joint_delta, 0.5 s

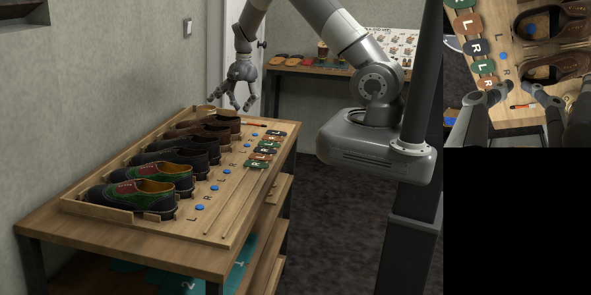R joints -1 42 -37 95 14 63 -64, 587 -252 159, 0 1 -100, 100 -1 0, 14, tips 0 -19 176, 30 125 157, 0 18 178, -30 125 157. Torso joints 852. Base. Camera -134 1151 641, 46 -80 -39, -86 -50 2

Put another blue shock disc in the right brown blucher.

R587580513471569455486499t500500500i500500500m500500500r500500500 B500500500
